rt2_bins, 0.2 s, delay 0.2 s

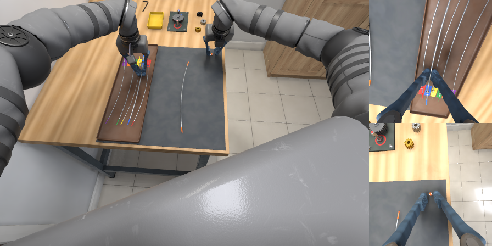R 649 -374 34, 35 -11 -93, -30 -95 0, 18. L 649 -50 30, 3 -2 -100, 39 92 0, 2. Camera 80 -23 605, 43 -17 -89, -36 -93 0

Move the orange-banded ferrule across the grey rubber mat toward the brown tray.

0 131 127 125 128 128 128 218 128 128 127 129 130 127 255
